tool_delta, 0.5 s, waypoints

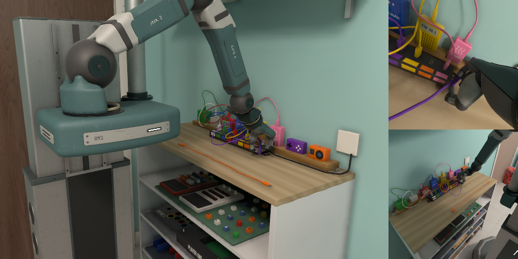R 237 365 1134, -7 98 19, 94 0 35, 2, tips 18 33 107, 18 57 108, 6 44 67. Base. Camera 376, 0 24 97, 100 -1 0

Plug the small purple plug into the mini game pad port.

R497501501502490487498t500503500i501496498m500500500 B500500500
